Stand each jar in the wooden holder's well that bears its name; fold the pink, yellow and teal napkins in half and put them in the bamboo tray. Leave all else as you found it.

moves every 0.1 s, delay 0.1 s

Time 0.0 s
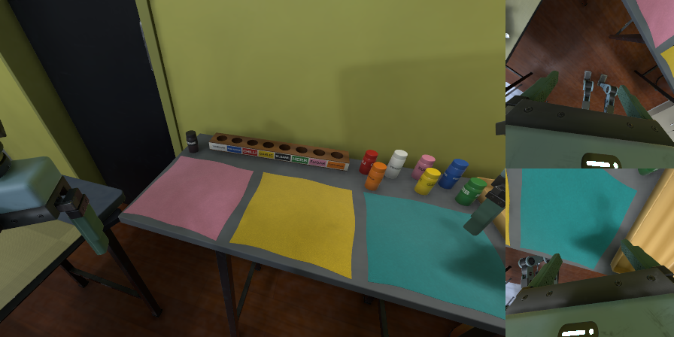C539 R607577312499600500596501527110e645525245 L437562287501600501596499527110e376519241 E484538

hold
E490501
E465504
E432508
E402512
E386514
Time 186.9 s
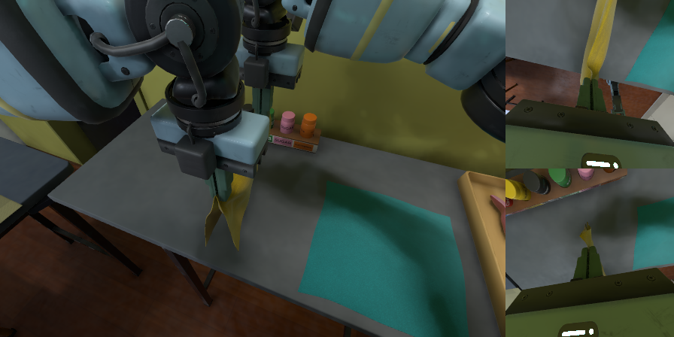C549 R504560337500600500593500464002e569523299 L488563297499600499594500465002e414521291 E497549

hold
hold
hold
hold
hold
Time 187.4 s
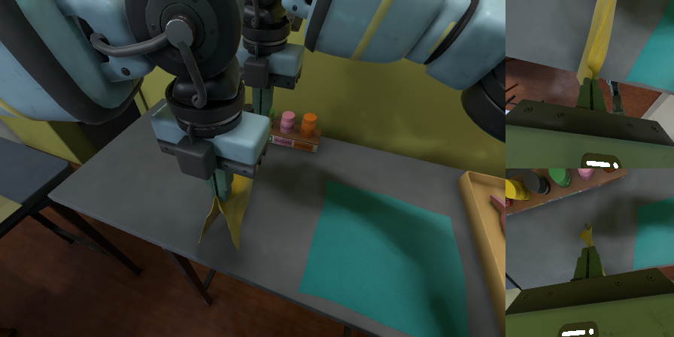C549 R504560337500600500593500464002e569523299 L488563297499600499594500465002e414521291 E497549

hold
hold
hold
hold
R501505503 L501504503
R503510505500499500500 L503509505
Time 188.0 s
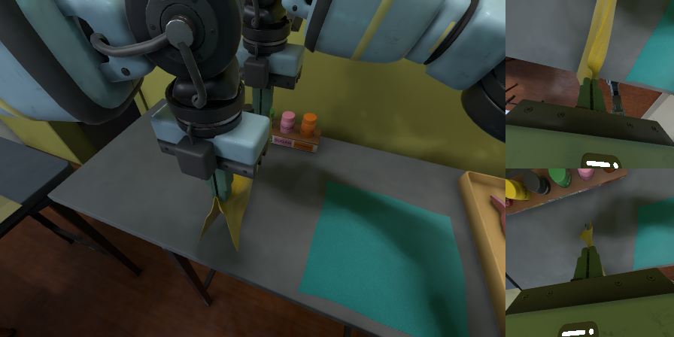C549 R504561337500600500593500464002e569523299 L488563297499600499594500465002e414521291 E497549

R504514507 L504512507501499500500
R504514507 L504513507
R503513506 L504512506
R502510505 L503509505500500499500
R501506503 L502505503
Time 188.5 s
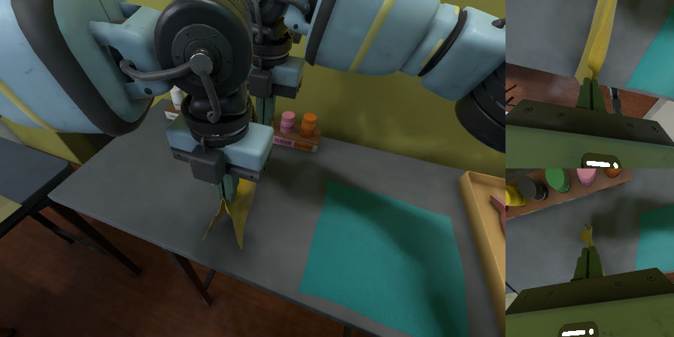C549 R506567340500600500594500465002e570526300 L490569300499600500594501465002e415525292 E497549

hold
hold
hold
hold
B499498500
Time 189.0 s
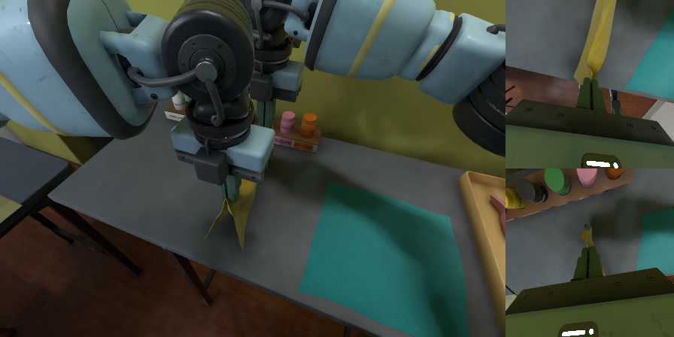C549 R506568341500600500594500465002e570527300 L491571301500600500594500465002e415526292 E497549

B497493500
B495488500
R502500500500500501500 B492484500
B490480499
B488475499
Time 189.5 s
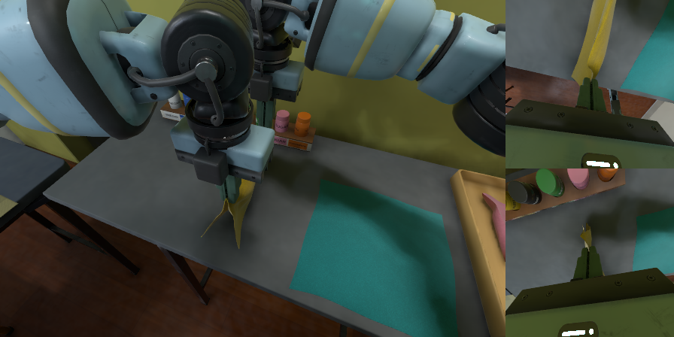C549 R506568341500600500594500465002e570527300 L491571301500600500594500465002e415526292 E497549

B487472499
B486469500
B485467499
B484465499
B483463499
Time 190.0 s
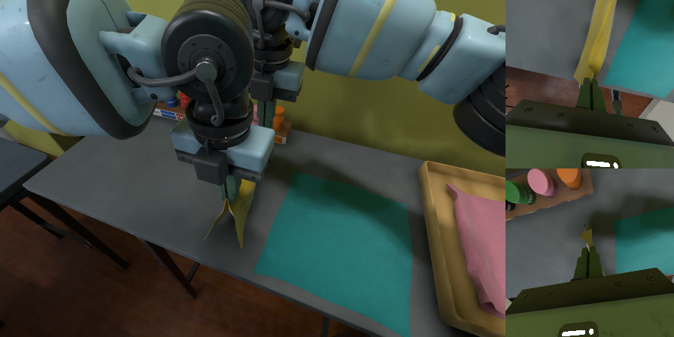C549 R506568341500600500594500465002e570527300 L491571301500600500594500465002e415526292 E497549

B482462500
B482462499
B483463499
B483464499
R500500500 B484466500
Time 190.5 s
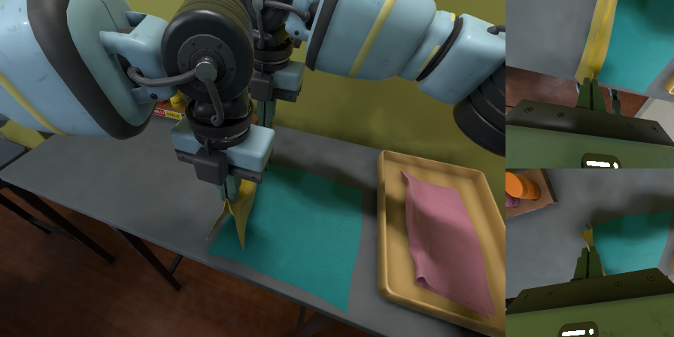C549 R506568341500600500594500465002e570527300 L491571301500600500594500465002e415526292 E497549

B485468499
B487471499
B488475499
B490479500
B492482500
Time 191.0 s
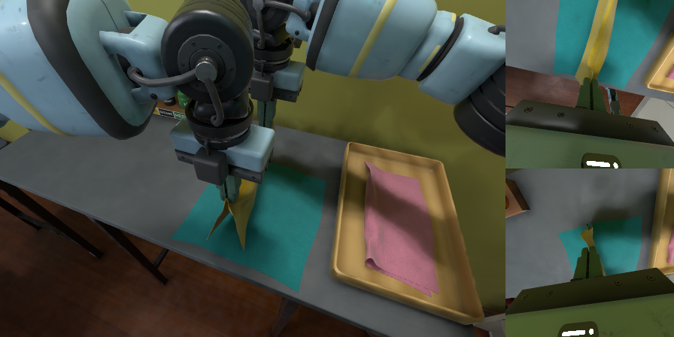C549 R506568341499600500594500465002e570527300 L491571301500600500594500465002e415526292 E497549

B494487500
B496492500
hold
B499497500
B499493500
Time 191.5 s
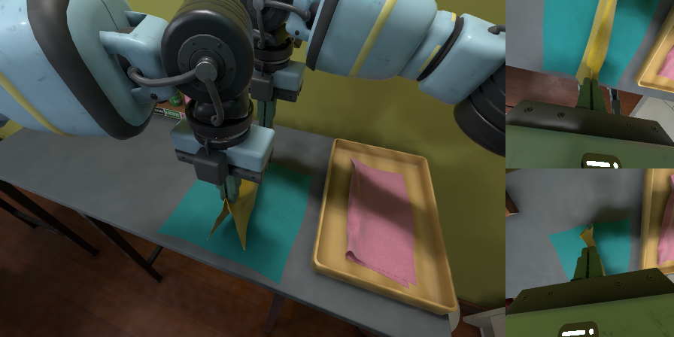C549 R506568341499600500594500465002e570527300 L491571301500600500594500465002e415526292 E497549

B497486500
B496480500
B495476499
B494472499
B494468500
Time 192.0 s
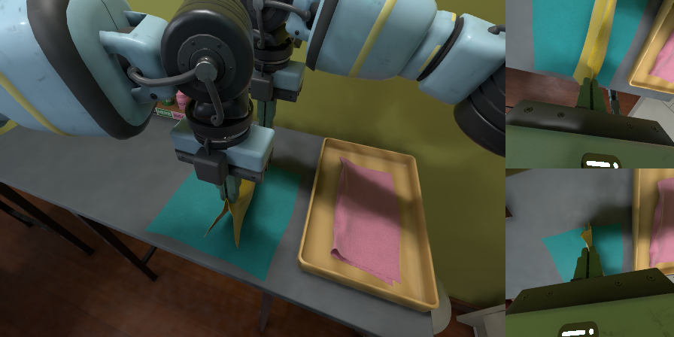C549 R506568341500600500594500465002e570527300 L491571301500600500594500465002e415526292 E497549

B493465500
B493464500
B493464500
B493465500
B493466500
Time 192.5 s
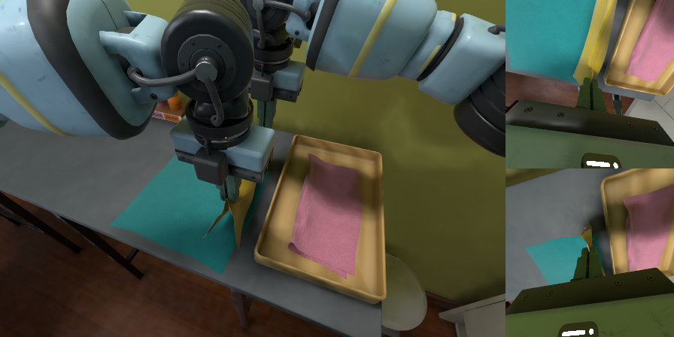C549 R506568341500600500594500465002e570527300 L491571301500600500594500465002e415526292 E497549

B493467500
B494470500
B495475499
B496480499
B497484500
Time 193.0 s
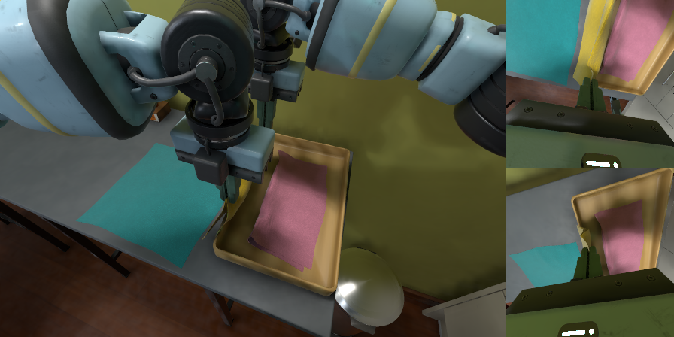C549 R506568341499600500594501465002e570527300 L491571301500600500594500465002e415526292 E497549

B498490500
B499496500
hold
hold
hold
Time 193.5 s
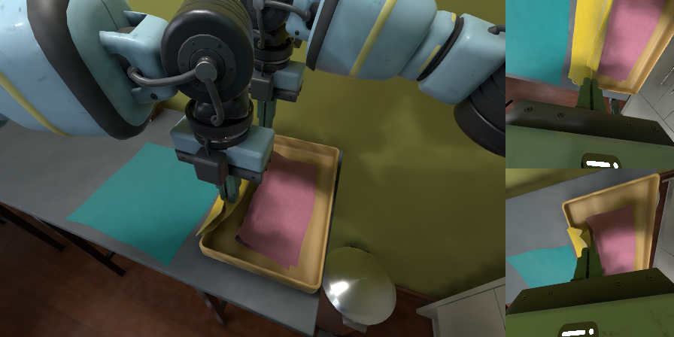C549 R506568341500600500594500465002e570527300 L491571301500600500594500465002e415526292 E497549

hold
hold
hold
R502504500 L503503500500500501500
R505507501501500501500 L506507500
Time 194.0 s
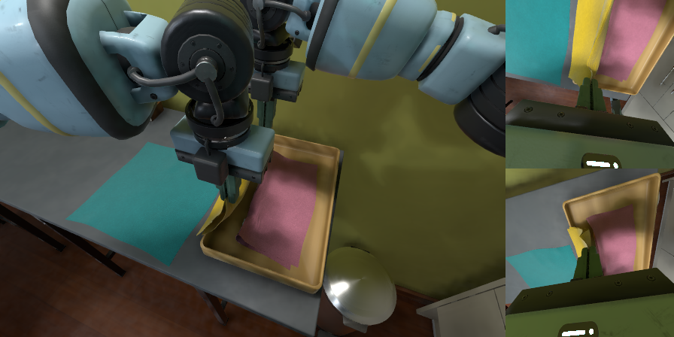C549 R506568341500600500594500465002e570527300 L491571301500600500594500465002e415526292 E497549

R508509501501499502500 L508510501501500502500
R508509501501499502500 L509510501501499502500
R508510500501500502500 L509509500501499502500
R509510500501500502500 L509509500501500502500
R509509500501500503500 L510509499501500502500
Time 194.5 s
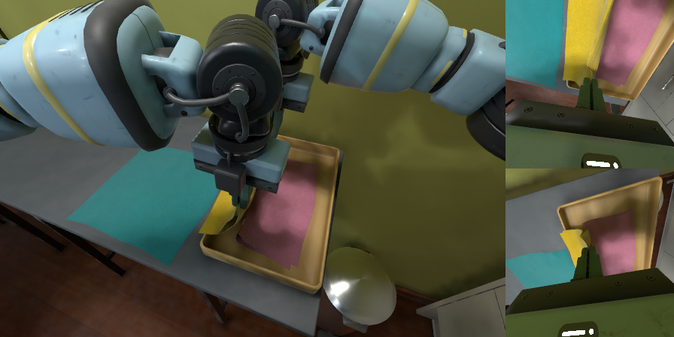C549 R510574341497600502594504465002e576530300 L495576301496600501594504466002e421527293 E497549

R510508499500500503500 L510508499501500503500
R510508498500500503500 L510507499501500503500
R510508498501500502500 L510507499501500502500
R510507498501500502500 L509508498501500502500
R509507497501500503500 L510508497501500503500
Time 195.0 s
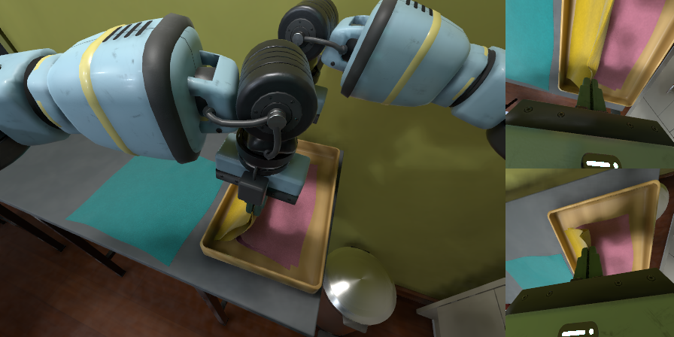C549 R515578341492600503594509466002e584534298 L501580300492600503594509466002e428528294 E497549

R510507497501500504500 L510507497502500503500
R511508497501500503500 L510507496502500503500
R510507496501500503500 L510507496501500503500
R510507496501500503500 L510507496501500503500
R510507496501500503500 L510507496501500503500
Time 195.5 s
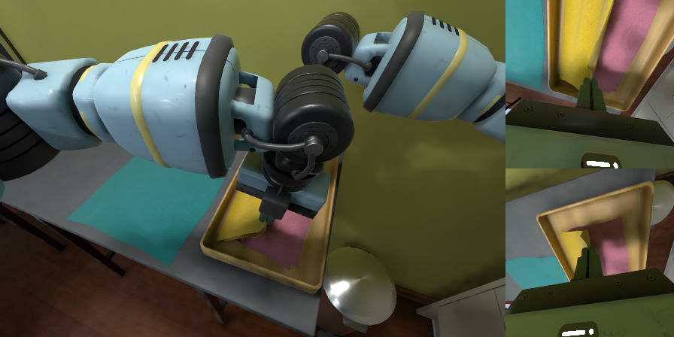C549 R521582339486599505593515466002e592537296 L506584298486599505593515466002e436529295 E497549

R510507496501500503500 L510508496501500503500
R510507496 L510508496501500502500
R510508496501500502500 L510507496501500502500
R509508497501500502500 L509507497501500502500
R510507497501500503500 L510508496501500502500
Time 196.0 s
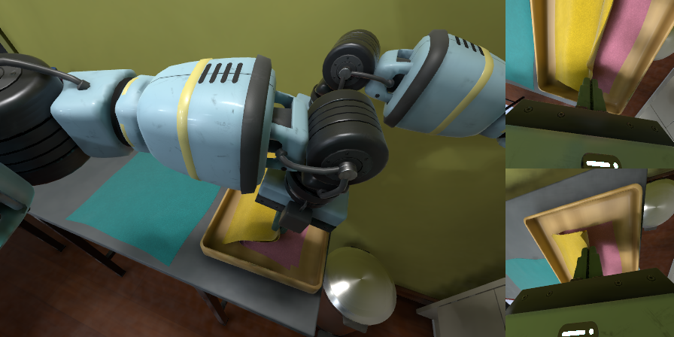C549 R526586337481598507592520466002e600540292 L511588296481598507592520467002e444530295 E497549

R510508496 L510508496500500502500
R509508496501500502500 L509508496500500502500
R509508496 L509508496501500502500
R510508496500500501500 L509508497
R509507497500500501500 L508506497
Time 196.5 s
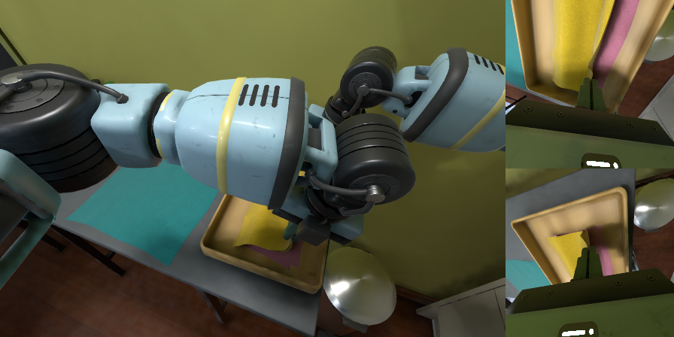C549 R531590335478597508591523466002e607543288 L516592294478597508591524467002e452532294 E497549

R506505498 L506505498
R503502499 L504503499
hold
hold
R500500500
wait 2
R503501499500499500510 L503500498500500501510
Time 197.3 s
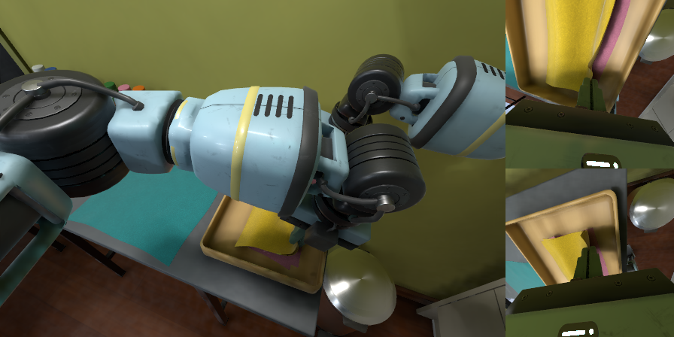C549 R533592334478597508591524466002e610545286 L519594293478597508591524467002e455533293 E497549

R506501498 L506500497
R505501498 L505500497
R502500499500500501500
hold
hold
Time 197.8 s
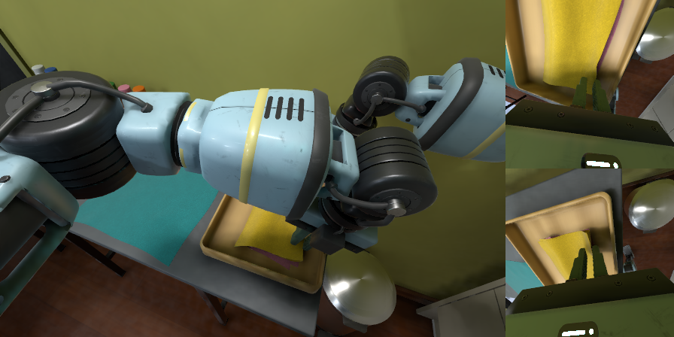C549 R535592333477597508591525467012e611545285 L520594292477597508591525467012e457533293 E497549

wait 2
R504498498500500499500 L504499499
R507495496500500498503 L508495498499501499503
R507487497499501497500 L507487498499501497500
R503479499499501496504 L503479499499500496503
R498474500498500495500 L499476500498500495500
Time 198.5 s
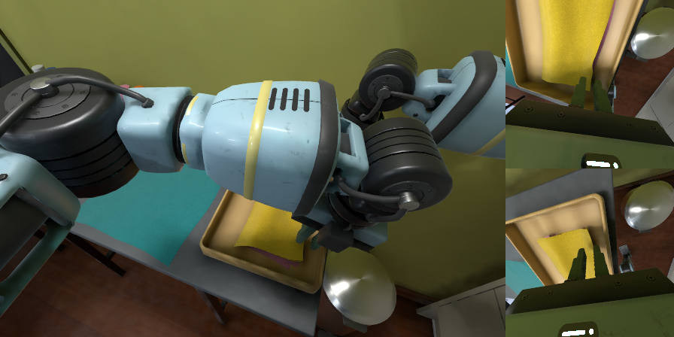C549 R537588332480598508592521466019e612543285 L523590292480598508592522466018e458532293 E497549

R495475500498500494506 L495475500497500494507
R490477502497500493500e480481513 L490477501497500493500
R486478503497500492507 L485478502497500492506
R483479502497500491500 L482480503497500491500
R482481502497501492504 L481481502497501492504
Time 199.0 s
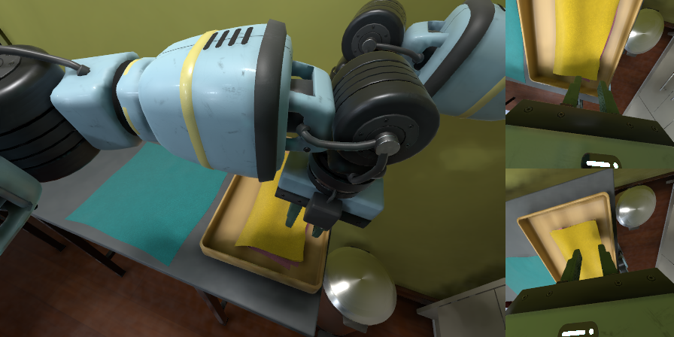C549 R533575333492600503594508466032e604534290 L518577292492600503593508465031e448528294 E497549

R480486503498501494500 L479486502498501494500
R478491504499501496503 L477491503498501497504e470496499
R476495504 L474495504499501499500e472497499
R475498504500501500504 L472497504500502500503
R474500504499502500500 L471499504
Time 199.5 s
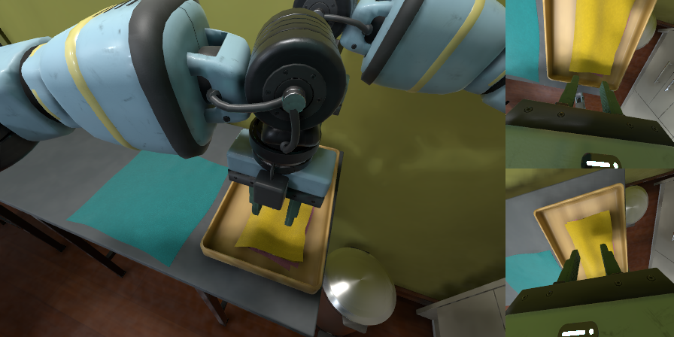C549 R521570335501600500593499464043e589528296 L505572294500600500593500463042e431526295 E497549

R473494505500502501503 L472495505500501500504
R474498504 L472498504499501500500
R476499504501501500500 L473498504500502500500
R479498504501501500500 L476498503
R481498503500501500504 L480498503500501500503
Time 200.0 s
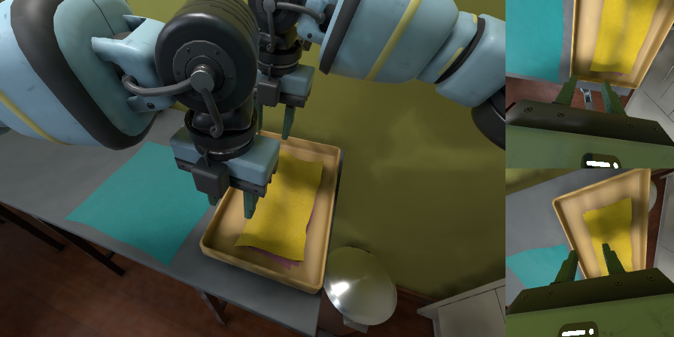C549 R508568337500600500592500462046e575527299 L491570296500600500592500461046e416527292 E497549

R485499502500501500500 L484499502
R489500502 L488499502
R495500501
L499500500
hold
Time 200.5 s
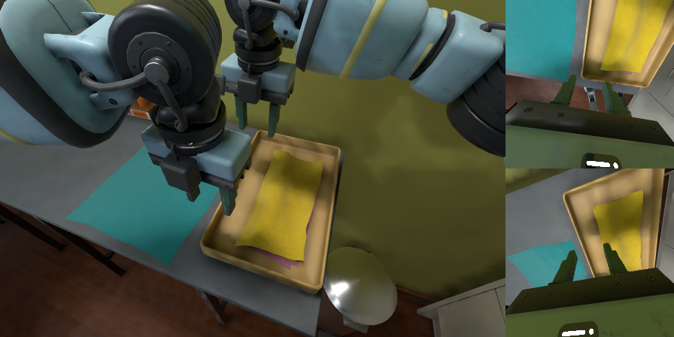C549 R502567338501600500592500461050e568527300 L484569297501600500592499460049e409528290 E497549

hold
hold
B500502500
B501505500
B502511500
B504517500
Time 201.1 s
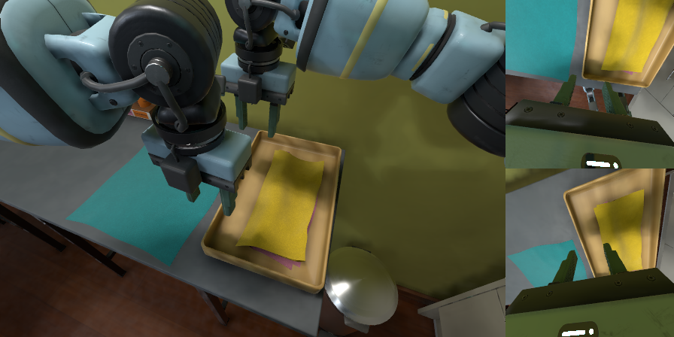C549 R502567338500600500592500461050e568527300 L484569297500600500592500460049e409528290 E497549

B505522501
B505527501
B506530501
B507533501
B507535501
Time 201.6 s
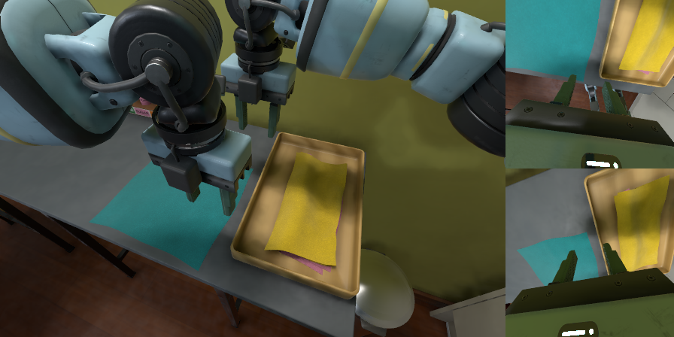C549 R502567338500600500592500461050e570527300 L484569297500600500592500460049e411528290 E497549

B507537500
B507536500
B507535501
B506533501
B506530501
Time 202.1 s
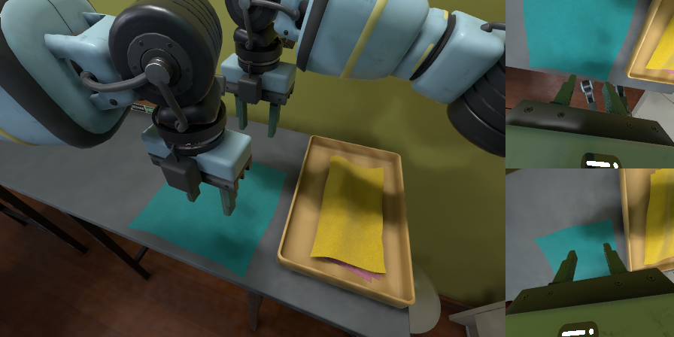C549 R502567338500600500592500461050e570527300 L484569297500600500592500460049e411528290 E497549

B505527501
B505523501
B504517500
B502511500
B501506500
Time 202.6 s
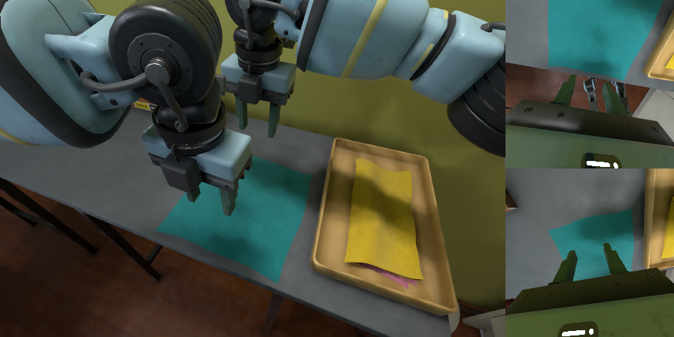C549 R502567338501600500592500461050e569527300 L484569297501600500592499460049e410528290 E497549

hold
hold
R500501500 L500501500
R501505500 L501505500
R501511500 L501511500
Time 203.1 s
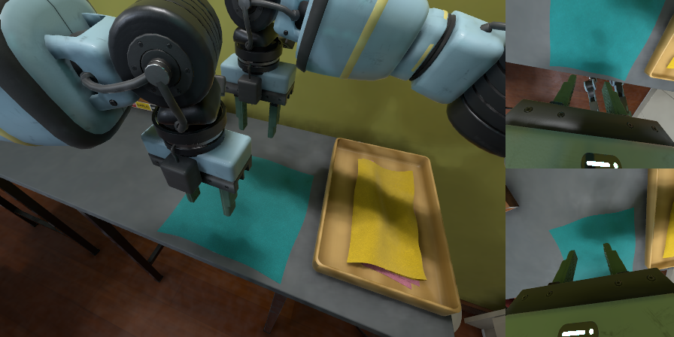C549 R502567338500600500592500461050e568527300 L484569297500600500592500460049e409528290 E497549

R502518501 L501518501
R502522501 L502522501
R502525501 L502524502
R503525500500501500500 L502525501
R503523500 L502523501
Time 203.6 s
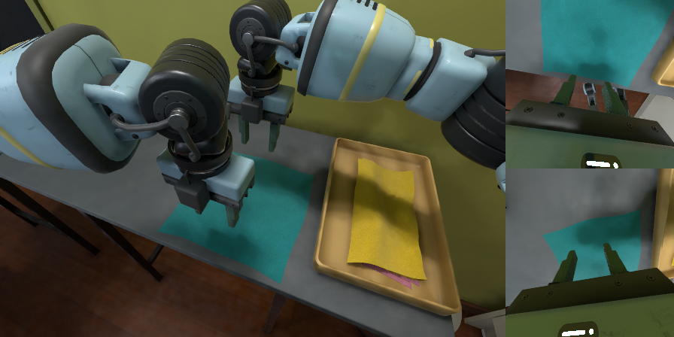C549 R503578338500600500592500460050e570532300 L485580297500600500592500460049e409534291 E497549

R502520500 L502520501
R501515500 L502515501
R501511500 L501511500500501500500
L500506500
R501502500
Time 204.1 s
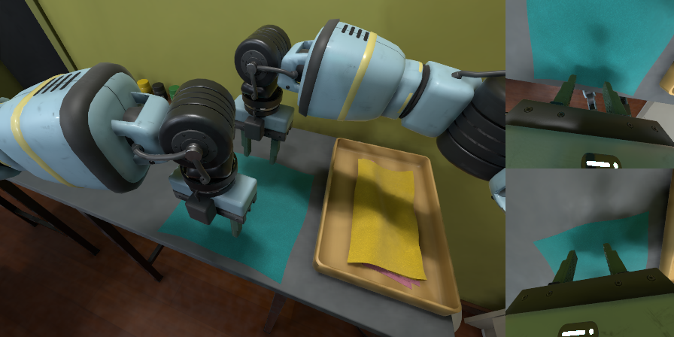C549 R504587338500600500592500460050e571537300 L486589297500600500591500459049e410539291 E497549

L500500500
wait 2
B500498500
B500492500
B500484500
B499476500
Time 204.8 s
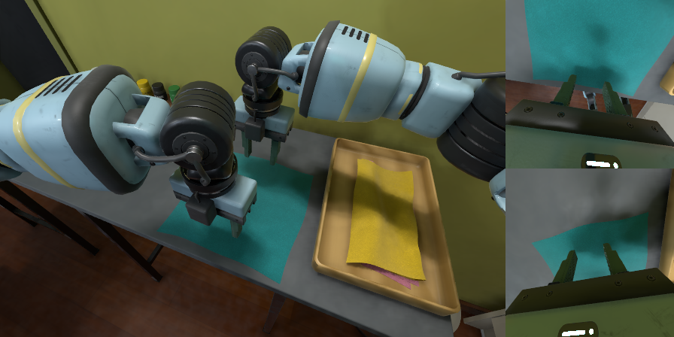C549 R504587338501600500592500460050e572537300 L486589298500600500591499459049e410539291 E497549

B499471499
B499470499
B499473500
B499478500
B500486500
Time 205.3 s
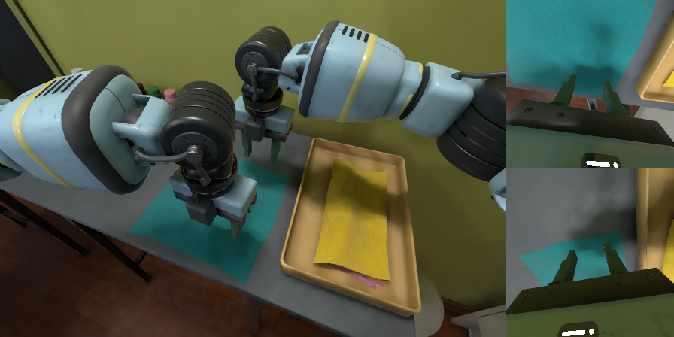C549 R504587338500600500592500460050e571537300 L486589297500600500591500459049e409539291 E497549

hold
hold
hold
R499500500
hold
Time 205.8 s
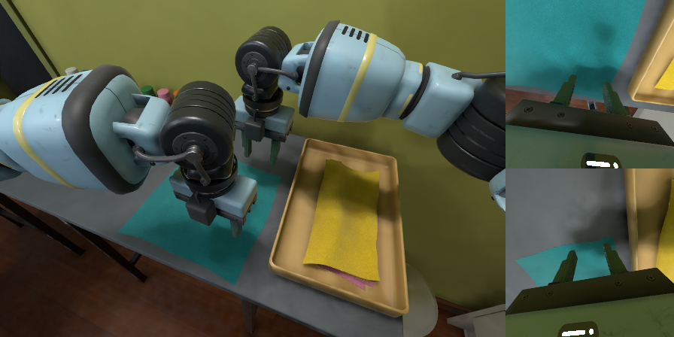C549 R504587338500600500592500460050e572537300 L486589298500600500591500459049e410539291 E497549

hold
R500500500
hold
hold
R504498499500500500495 L505498500500500500495
R509495499500499500486 L510495499500499500486
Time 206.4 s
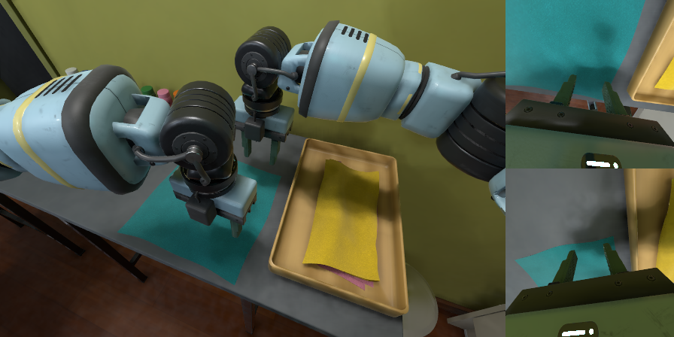C549 R504587338500600500592500460050e571537300 L486589297500600500591500459049e410539291 E497549

R514492499 L516492499
R517490498500499500490 L520491499500499500490
R520489497 L522489499500499500500
R520489497500499500491 L523489499500499500492
R521490497 L524490498500498500500
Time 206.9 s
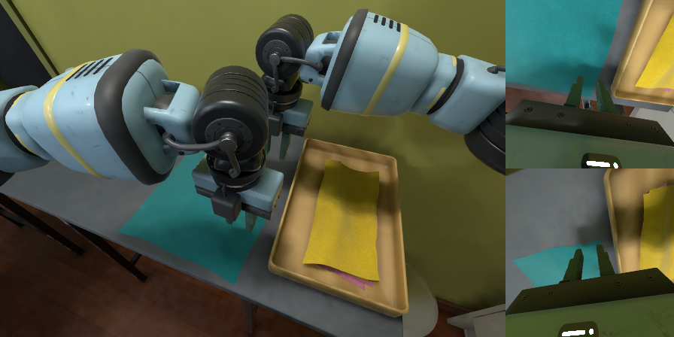C549 R513582337500600500592500461019e579535299 L496584297500600500592500461019e418537293 E497549

R522491497500499500494 L525492498500499500493
R523494498 L525494499501499500500
R523496498500499500500 L525496499
R524498497 L525498498
R524500497499499500496 L525500498500499500496
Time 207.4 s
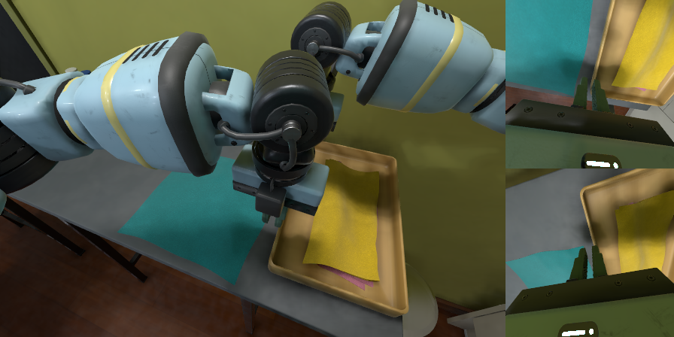C549 R525579336500600501593500463011e589534296 L509581296500600500593500463010e432534295 E497549

R524502497 L525502498
R524504497500500500495 L524504498500500500495
R522507497 L522507497
R518510496 L520510497
R513511497 L515511498
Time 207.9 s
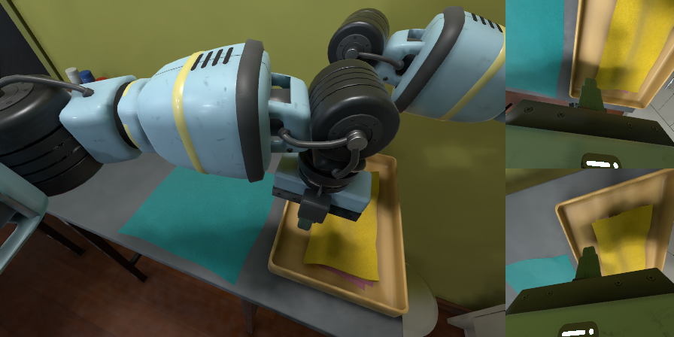C549 R537581334500600500593500463000e600535292 L522583295500600500593500463000e445535295 E497549

R510512498 L510512498
R507511498 L506511498
R505509498 L505509498
R503505499
hold
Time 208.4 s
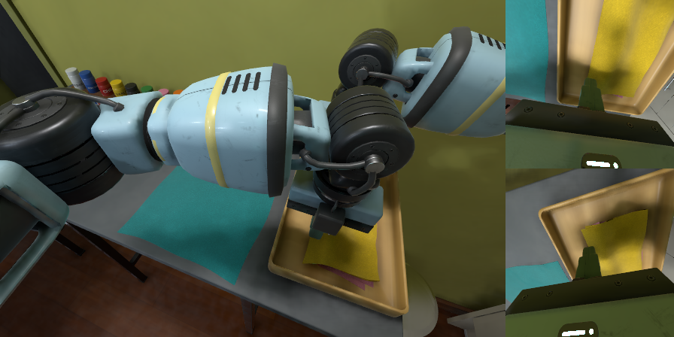C549 R541586333500600500593500463000e605538289 L526588294500600500593500463000e450538294 E497549

hold
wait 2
R500505500 L500505500
R500509499 L501511500
R501513499 L501513500
R502513499500499500500 L501513500
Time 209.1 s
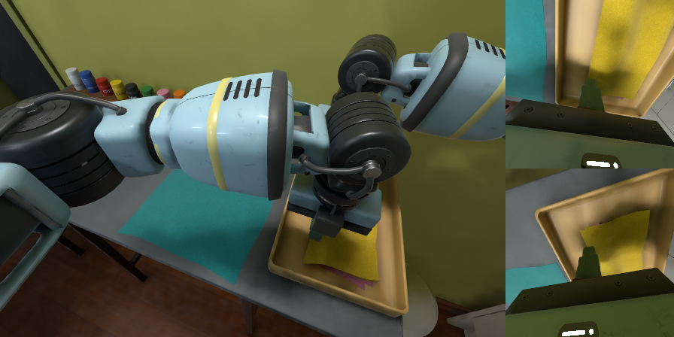C549 R541588333500600500593500463000e605539289 L526591294500600500593500463000e450539294 E497549

R502512499 L501512499
R501510500 L501511499
R500506500 L500506500
hold
L500500500
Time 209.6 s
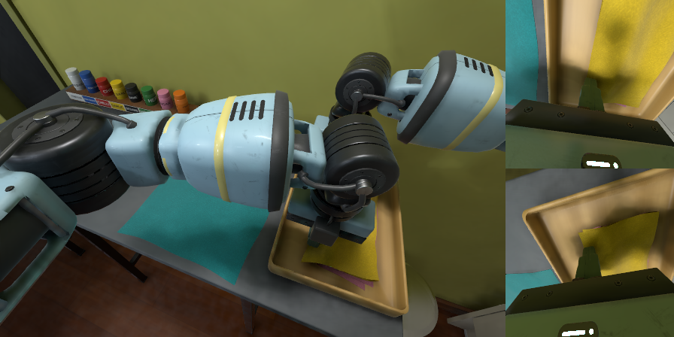C549 R542594332500600500593500464000e606542289 L527596294500600500593500463000e450542294 E497549

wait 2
R500501500
L500501500
R500501500
R500501500 L500501500
R500502500 L500501500
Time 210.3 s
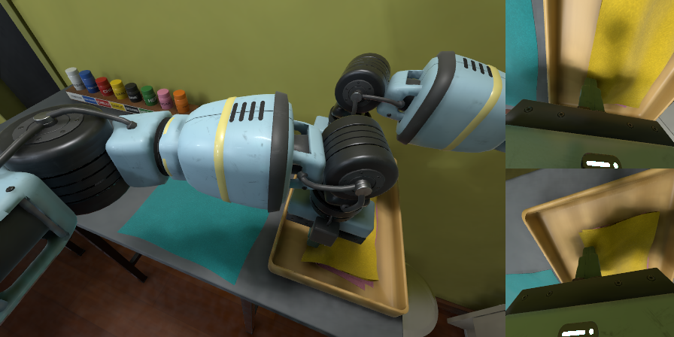C549 R542594332500600500593500464000e606542289 L527597294500600500593500463000e450542294 E497549

L500502500
R500501500
R500501500 L500501500
L500501500
hold
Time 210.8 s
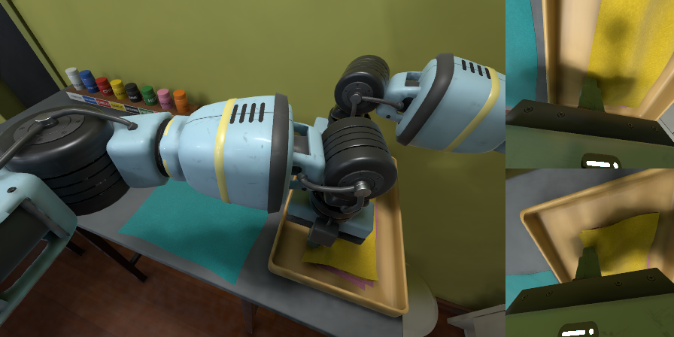C549 R542595332500600500593500464000e606542289 L527597294500600500593500463000e450542294 E497549

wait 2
R500501500 L499501500
R498501501 L498501501
R497502501 L497501501
R497502501 L497501502
R497501501 L497501502
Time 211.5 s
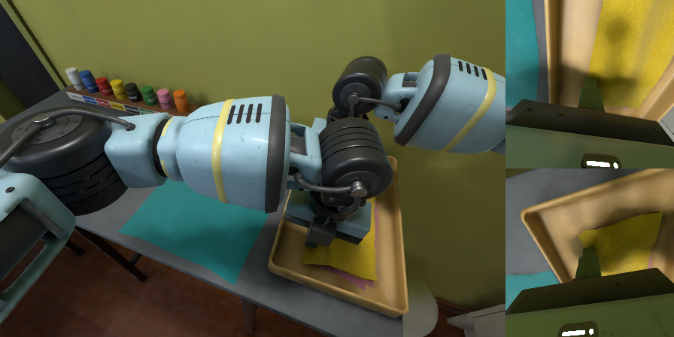C549 R541596333500600500593500464000e605543289 L526598294500600500593500463000e450543294 E497549

R496501502 L496501501
R496501502 L496501501
R497501501 L497501502
R498501501 L498501501
hold
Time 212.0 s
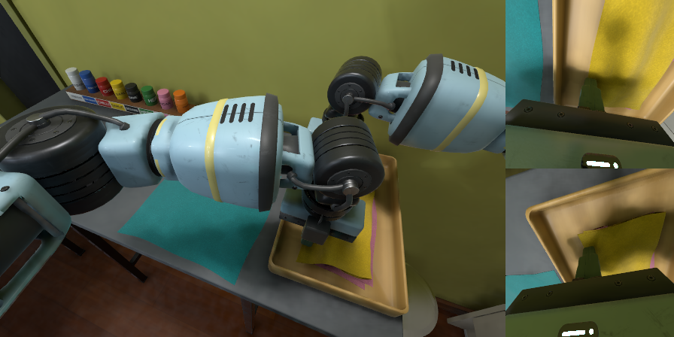C549 R539596333500600500593500464000e604543290 L524598295500600500593500463000e448543295 E497549

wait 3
R499501501 L499501501
R497501501 L497501501
R496501501 L496501502
R496501502 L495501502
R496501502 L496501502
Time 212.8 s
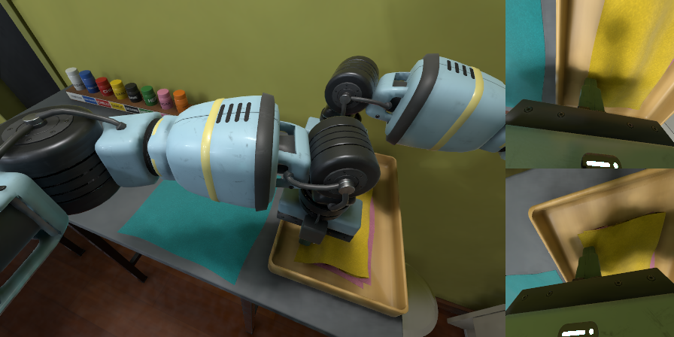C549 R538596334500600500593500464000e603543291 L523598295500600500593500463000e447543295 E497549

R495501502 L496501502
R496501502 L496501502
R496501502 L496501502
R496501502 L496501502
R496501502 L496501502
